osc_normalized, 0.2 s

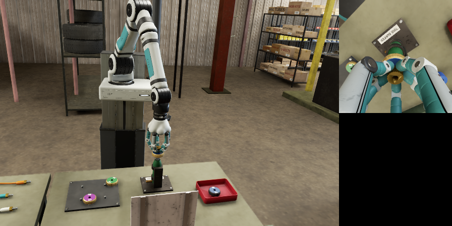R 472 202 197, 0 0 -100, 99 12 0, 20, tips 0 -18 146, 16 -7 146, 12 13 146, -9 16 146, -18 -4 146. Base. Camera 1567 128 786, -93 10 -35, 8 99 6

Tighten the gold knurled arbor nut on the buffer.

[0.002, 0.000, 0.000, 0.008, -0.009, -0.148, 0.93, 0.000, 0.000, 0.000, 0.000, 0.000, 0.000, 0.000, 0.000, 0.000, 0.000, 0.000, 0.000, 0.000, 0.000, 0.000, 0.000, 0.000, 0.000]
